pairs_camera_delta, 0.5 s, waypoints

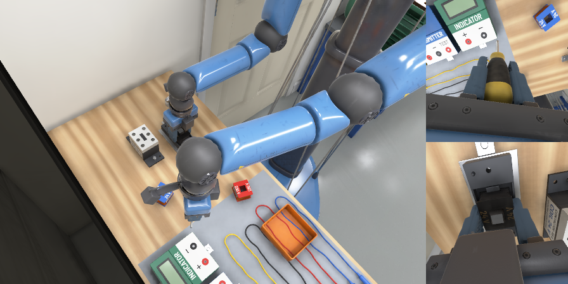R -105 -30 1037, -10 53 84, -77 50 -40, 46. L -43 147 713, -9 53 85, -13 -85 51, 30. Base. Camera 911, 9 -53 -85

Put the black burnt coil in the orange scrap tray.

R: position x=+8 y=-23 z=-43 rotation rx=+0.0 ry=-0.3 rz=-0.4 grip=-10 | L: position x=+0 y=+0 z=+0 grip=-29 | base forward=+0 left=+0 turn_left=+0.0
